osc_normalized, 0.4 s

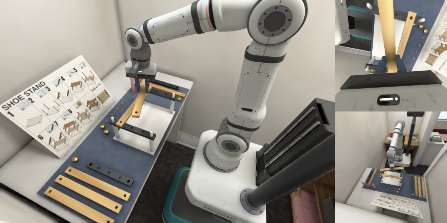R 462 -45 1117, 0 0 -100, 96 28 0, 27. Base. Camera 198 428 1572, 20 -64 -74, -93 -35 6

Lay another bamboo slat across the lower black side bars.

[-0.032, -0.020, -0.370, 0.001, 0.002, -0.370, 0.69, 0.000, 0.000, 0.000]
